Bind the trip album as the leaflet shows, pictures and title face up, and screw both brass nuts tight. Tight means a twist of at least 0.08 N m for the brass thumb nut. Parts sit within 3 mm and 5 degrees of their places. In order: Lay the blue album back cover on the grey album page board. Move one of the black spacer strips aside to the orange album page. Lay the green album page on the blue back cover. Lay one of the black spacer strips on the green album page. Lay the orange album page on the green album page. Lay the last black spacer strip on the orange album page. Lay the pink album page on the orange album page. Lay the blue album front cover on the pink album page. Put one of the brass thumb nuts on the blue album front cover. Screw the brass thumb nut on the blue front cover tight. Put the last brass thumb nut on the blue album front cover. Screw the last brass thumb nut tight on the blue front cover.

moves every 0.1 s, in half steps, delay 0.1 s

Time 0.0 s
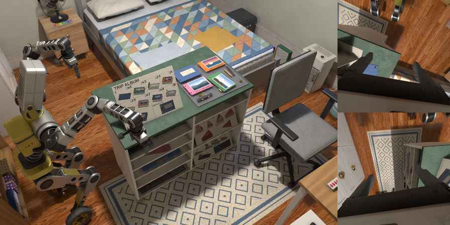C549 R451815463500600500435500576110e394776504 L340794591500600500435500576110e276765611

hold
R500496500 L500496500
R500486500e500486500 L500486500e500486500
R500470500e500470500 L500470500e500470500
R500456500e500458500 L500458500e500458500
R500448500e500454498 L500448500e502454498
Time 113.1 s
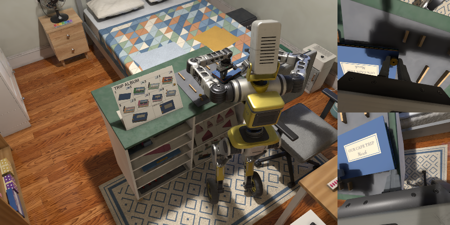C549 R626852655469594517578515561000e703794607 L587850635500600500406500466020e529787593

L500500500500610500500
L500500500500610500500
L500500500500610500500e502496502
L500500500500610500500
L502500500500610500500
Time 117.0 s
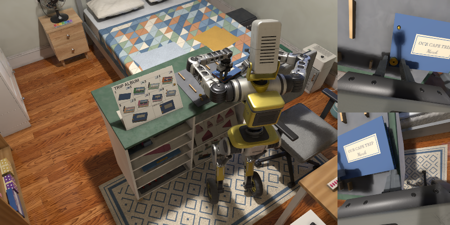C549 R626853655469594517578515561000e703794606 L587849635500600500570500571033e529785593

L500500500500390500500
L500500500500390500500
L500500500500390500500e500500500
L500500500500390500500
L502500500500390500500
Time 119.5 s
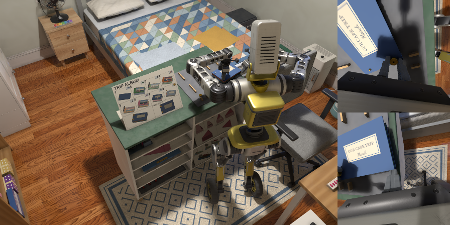C549 R626852655469594517578515561000e703794607 L587849634500600500500500400021e528787593

L500500500500524500500
L500500500500566500504
L500500500500598500500
L500500500500608500500e502494502
L500500500500610500500
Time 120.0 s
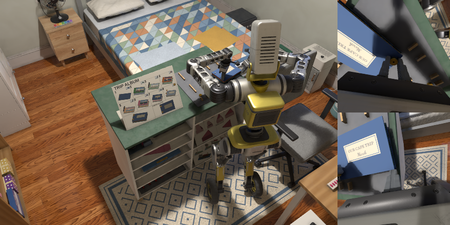C549 R626852655469594517578515561000e703794606 L587849634500600500442500418021e528787593

L500500500500610500500
L500500500500610500500
L500500502500610500500e500490502
L500500502500610500500
L500500502500610500500
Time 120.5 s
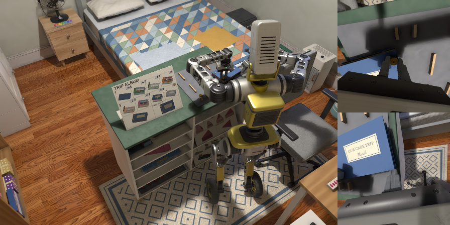C549 R626852655469594517578515561000e703795607 L587849634500600500401500515021e528785593

L500500500500610500500
L500500500502610500500e500496500
L500500500500612500500
L500500500500612500500
L500498500500610500500e500496500
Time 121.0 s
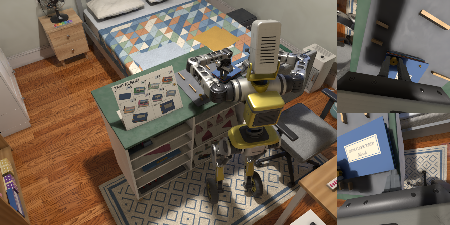C549 R626853655469594517578515561000e703794607 L587850635500600500451500587021e528785593

L500498500500610500500
L500500500500610500500
L502500500502610500500e500496500
L500498500502610500500
L500498500500610500500
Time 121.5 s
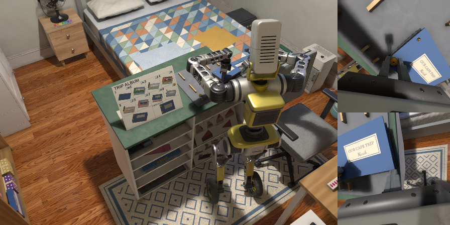C549 R626852655469594517578515561000e703794606 L587850635500600500548500588021e529784593

L500500500500610500500
L500500500500610500500e500494502
L500498498500610500500
L500498498500610500500
L500498500500610500500e498496498
